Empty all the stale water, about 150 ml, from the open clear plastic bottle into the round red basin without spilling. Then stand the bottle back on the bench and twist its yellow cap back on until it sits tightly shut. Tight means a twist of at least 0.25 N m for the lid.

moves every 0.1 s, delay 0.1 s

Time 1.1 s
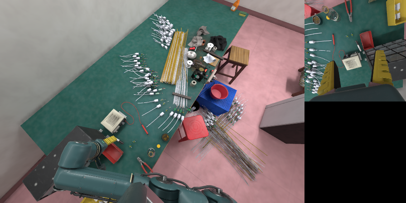C568 R437650240500600500437500422092e506594211 E449569

hold
B500498500
B500492500
B501483500
B502473500
B502465500
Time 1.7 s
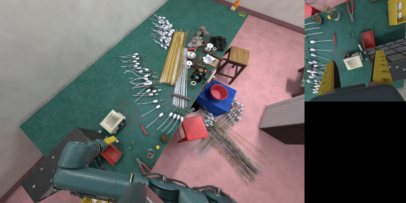C568 R437650240500600500437500422092e506594210 E449569

B502457499
B502450499
B502444499
B503440500
B504435500
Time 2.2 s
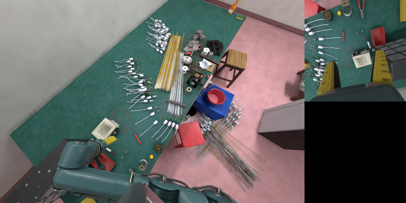C568 R437650240500600500437500422092e504594208 E449569

B504432500
B503429499
B503429499
B504429499
B504430500
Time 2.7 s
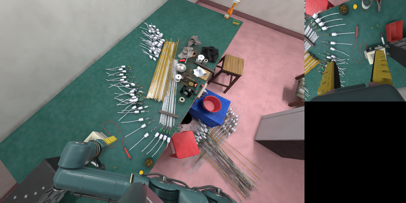C568 R438650240500600500437500422092e504594208 E449569

B503432500
B503435499
B504440499
B503445499
B502451500
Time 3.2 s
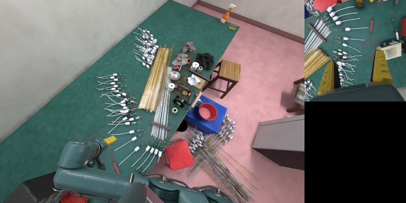C568 R437650240500600500437500422092e505594208 E449569

B502458500
B502466500
B502475500
B501483500
B500492500
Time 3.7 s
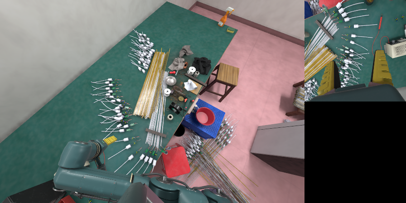C568 R438650240500600500437500422092e506594210 E449569

hold
hold
hold
hold
R498503493497501500500
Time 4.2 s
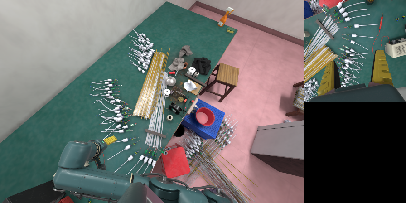C568 R437650240500600500437500422092e506594211 E449569

R496506484494503501500
R493510474489505502500
R491513465485507502500
R490512461483508502500
R491509459483508501500
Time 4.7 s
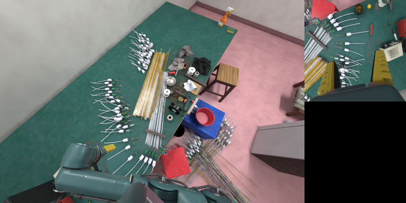C568 R434655228497598483431486429092e506595210 E449569

R492507459483508500500
R493506459482508500500
R494503461482508499500
R495501461482508498500
R494499461482508498500
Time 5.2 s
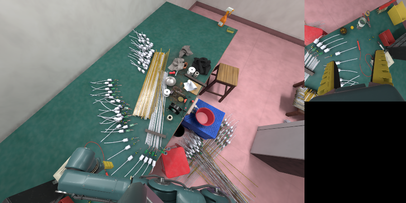C568 R431658206494589454422467447092e505596209 E449569

R496498462482507497500
R497495463483507496500
R497493464483507495500
R497492465483507495500
R497490467483506494500
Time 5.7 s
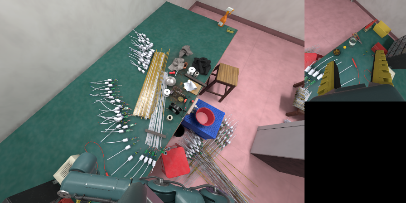C568 R429656186492571430413461470092e505597208 E449569

R499489468483506493500
R499488470482506493500
R499486471483506493500
R499485472483505492500
R499484474483504492500
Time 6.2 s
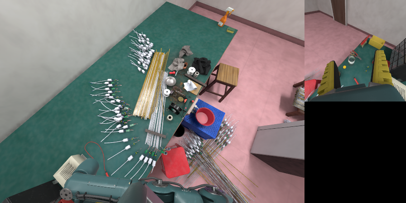C568 R428649170491548413406467491092e504597207 E449569

R499483476483504492500
R500482477484504491500
R501482478484503490500
R500481481484503490500e500504499
R499480483484502491500e500504499
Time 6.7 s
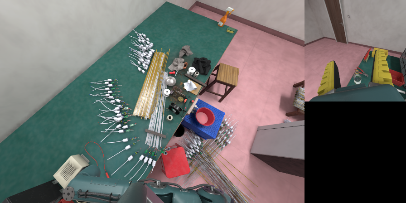C568 R428640157491522403402483505092e504598206 E449569

R500481484485502491500
R500483487487501492500
R501488491491501494500
R500492495494501496500
hold
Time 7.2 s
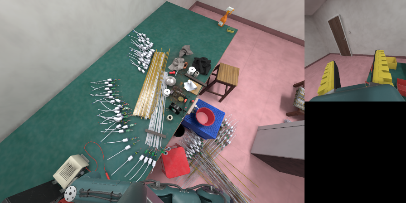C568 R428631150490502401400499510092e503598206 E449569

hold
hold
E504500
E518498
E539496
E563493
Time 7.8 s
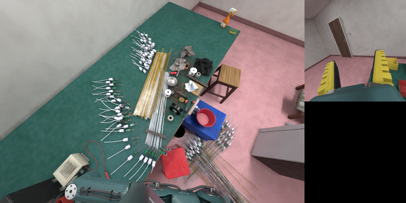C568 R425630153486501401401500514092e502598205 E451569

E588490
E612487
E633485
E651483
E665482
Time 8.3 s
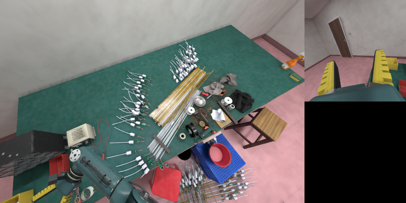C565 R393631201438501422422500562092e487599207 E482565

E675480
E682480
E684479
E681480
E674480
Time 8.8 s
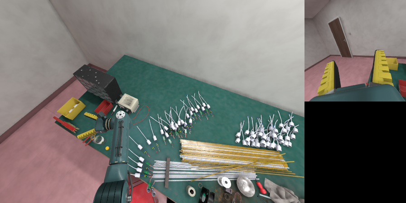C559 R410633299400501505505500600092e470601227 E536559

E663482
E648483
E629486
E608488
E584491
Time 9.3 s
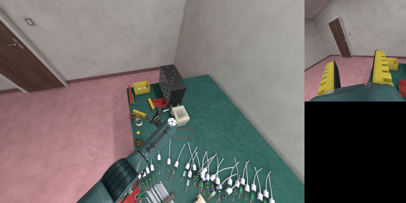C553 R487635341435501576576500565092e475602249 E583554

E558493
hold
hold
hold
hold
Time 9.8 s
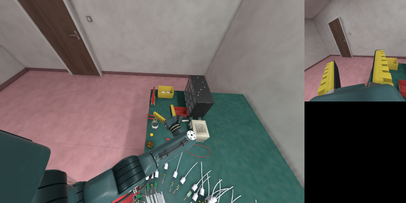C552 R516635340457501590590500543092e480603254 E598552

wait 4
R500503500
R500507500e501507501
R500511500e501512500
R500514500e500516500
R500517500e500519500
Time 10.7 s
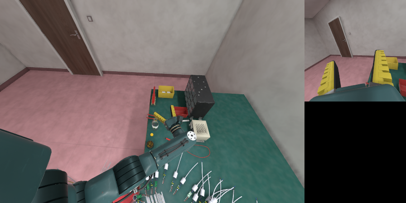C552 R516636340457501590590500543092e480603254 E598552

R500521500e501523500
R500525500e501525500
R500528500e502526501
R500530500e503526501
R500526500e502525501
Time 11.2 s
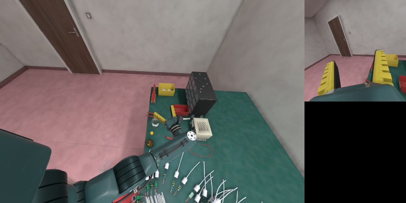C552 R516637340457501590590500543092e481604254 E598552

R500524500e501524500
R500523500500500500500e500524500
R500523500e500524500
R500522500e500523500
R500523500e500522500
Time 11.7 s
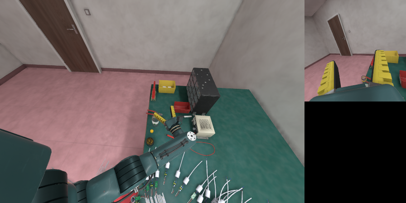C552 R516638340457500590590500543092e481604254 E598552

R500522500e500522500
R500522500e500522500
R500521500e500522500
R500522500e500522500
R500521500e500522500
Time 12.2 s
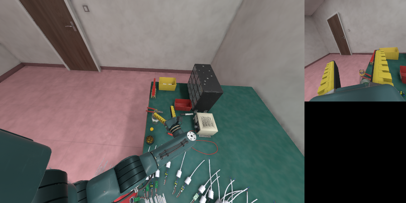C552 R516638340457500590590500543092e481604254 E598552

R500522500e500522500
R500522500e501522500
R500521500e500521500
R500521500e500520500
R500520500e500520500
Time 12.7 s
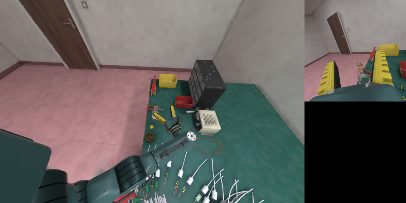C552 R516638340457500590590500543092e481605254 E598552

R500520500e500520500
R500519500e500520500
R500519500e500520500
R500520500e500520500
R500520500e500520500
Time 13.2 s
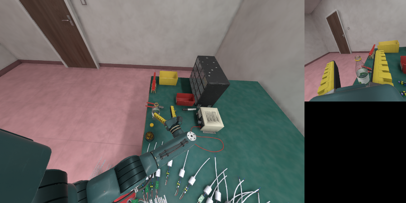C552 R516638340457500590590500543092e481605254 E598552

R500519500e500519500
R500518500e500518500
R500517500e500518500
R500517500e500518500
R500515500e500517500
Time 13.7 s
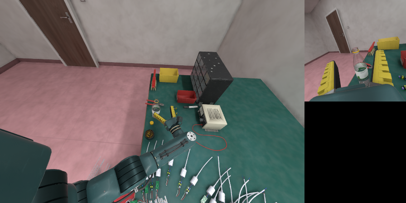C552 R516638340457500590590500543092e481605254 E598552

R500512500e498515499
R500507500e499511499
hold
hold
hold
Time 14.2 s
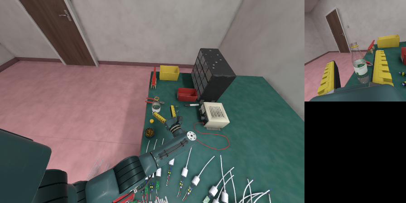C552 R516637340457500590590500543092e480605254 E598552

hold
R496511508
R492522517
R487532526
R485535531500500500500
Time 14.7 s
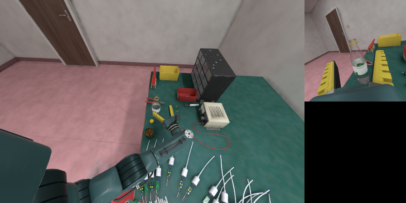C552 R514643345457500590590500543092e481606256 E598552

R483533534
R483527535
R485520532
R488513526e500506516
R493506515
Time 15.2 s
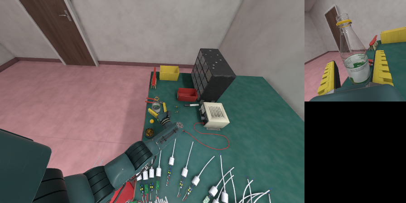C552 R505657362456500590590500544092e486610268 E598552

R497502505
hold
R500501500500500500460
R500501500500500500460
R500500500500500500460
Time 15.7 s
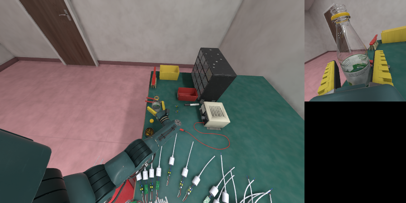C552 R504656365456500590590500544086e486610270 E598552

R501500500500500500460
R500500500500500500460
R500500500500500500490
R500501499500500500490
R500501499500500500490
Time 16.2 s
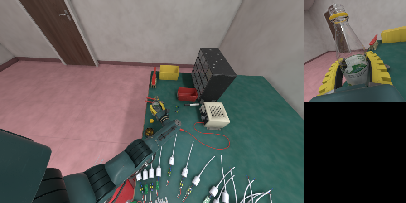C552 R504656365456500590590500544054e486610270 E598552

hold
hold
hold
hold
R500490499
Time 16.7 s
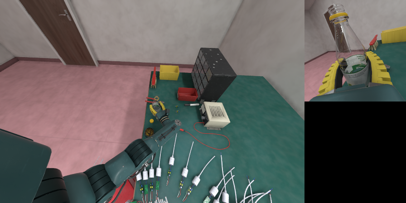C552 R504656365456500590590500544054e486610270 E598552

R500479500
R501465501
R500458501
R500455500
R499457500
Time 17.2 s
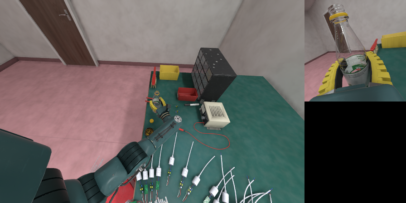C552 R504641365457500590590500543054e481606266 E598552

R500464501
R500474501500500500500
R500486500
hold
hold
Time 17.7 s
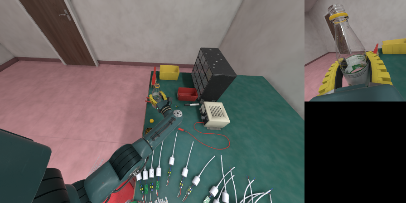C552 R504628365457501590590500543054e477601263 E598552

R501500501
hold
hold
hold
B500498503
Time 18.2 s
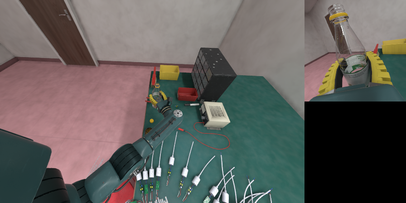C552 R504628365457500590590500543054e477601263 E598552

B501494508
B501488514
B500483520
R499500499 B500478526
B501473532
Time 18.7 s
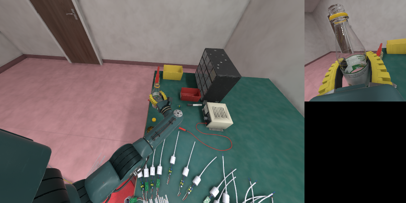C552 R504628365457500590590500543054e478601264 E598552

B501468537
B499463542
B497458546
B496453551
B494448555
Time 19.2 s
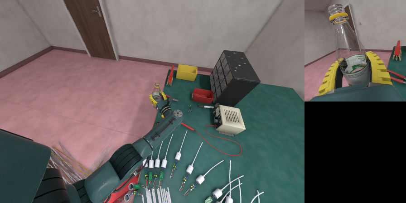C552 R504628365457500590590500543054e478601265 E598552

B490444559
B487440562
B484437565
B480435568
B476434570
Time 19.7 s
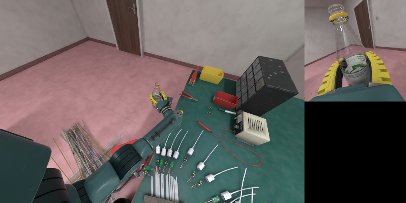C552 R504628365457500590590500543054e479601265 E598552

B472433571
B468433571
B464434572
B460436572
B457439572
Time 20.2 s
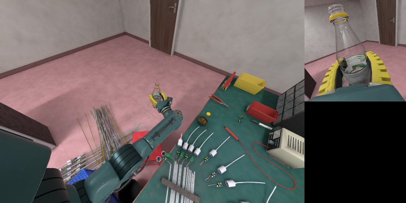C552 R504628365457500590590500543054e480601265 E598552

B455442571
B454446569
B453451567
B452457564
B453461561
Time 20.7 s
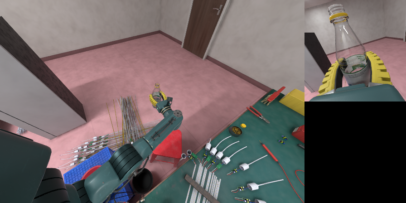C552 R504628365457500590590500543054e481601264 E598552

B455465558
B458470554
B460475550
B463479546
B467482541
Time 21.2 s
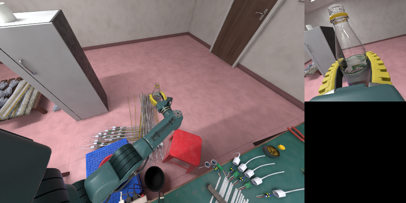C552 R504628365457500590590500543054e480601263 E598552

B472486535
B476489530
B480492525
B485494519
B490496513
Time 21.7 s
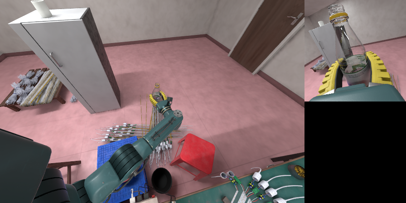C552 R504628365457500590590500543054e478601263 E598552

B495498507
hold
hold
hold
hold
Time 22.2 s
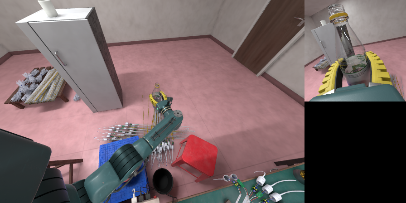C552 R504628365457500590590500543054e477601263 E598552

hold
R498507494498499498500
R495516486497497496500
R492527476495495494500
R489535469493493492500
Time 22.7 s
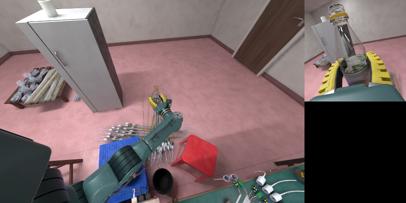C552 R503632361454505589589498546054e476602262 E598552

R487539465491492491500
R487541464491492490500
R487541464491492490500
R487542463491492490500
R487541463491492490500
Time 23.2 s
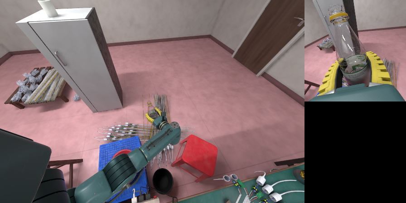C552 R496653342446526580581491558054e472605255 E598552

R487542463491492490500
R488542463490492489500
R488542463490492489500
R488541463491492490500
R487542463491492490500
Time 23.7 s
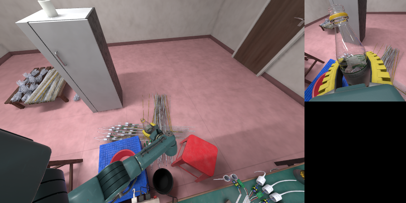C552 R490675322443549566570487570054e467609250 E598552

R488542463490492490500
R488541464490492489500e489505494
R488541464491492489500e489505493
R488541463491493489500e488506493
R488542463490493490500e489506493
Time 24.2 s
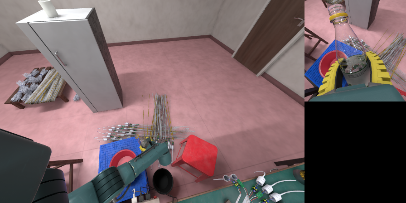C552 R483698303446569548557488581054e461613246 E598552

R488541463490493490500
R488540464491492489500
R488541463491492489500
R488541463491493489500
R489541463491493489500
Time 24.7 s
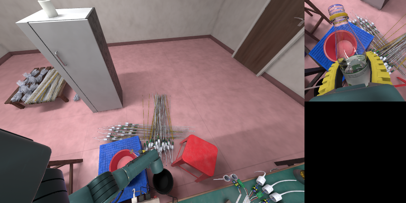C552 R477720283454584529543492590054e456617242 E598552

R489542464490493488500
R489544468490494487500
R491546476491495485500
R493548483492497483500
R496543492493499482500
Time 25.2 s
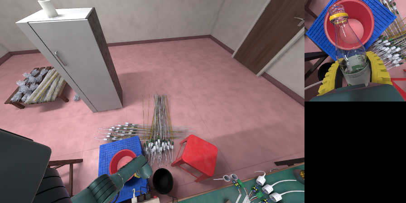C552 R471744267472596509531500595054e453624241 E598552

R497534499494500482500
R498520502495500483500
R498509502496500484500
R497502501496500485500
R497497501496501486500
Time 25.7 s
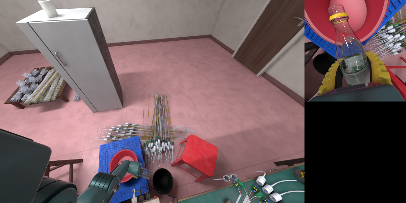C552 R470757266502600498530501595054e451630244 E598552

R497494502497501486500
R497493501496500485500
R496492502496500485500
R495490503496501486500
R494489503495501486500
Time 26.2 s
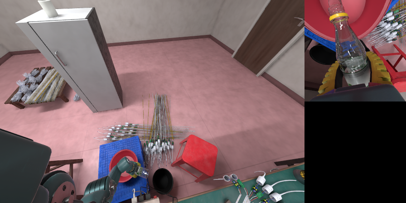C552 R468753266530595491530499595054e449631240 E598552

R493489502495500486500
R492489503495500486500
R491489502495501486500
R491489503495501488500
R493491503496500490500
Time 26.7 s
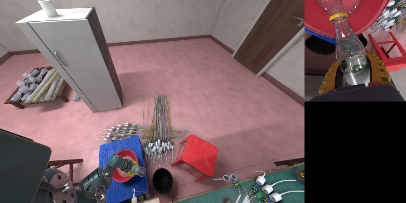C552 R464747268553583484531499595054e442631247 E598552

R497495500e501509496
R499499500499501498500
hold
hold
hold
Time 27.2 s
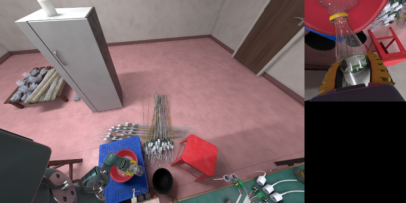C552 R463745268559579481531500595054e439632248 E598552

R501500498
hold
hold
hold
hold
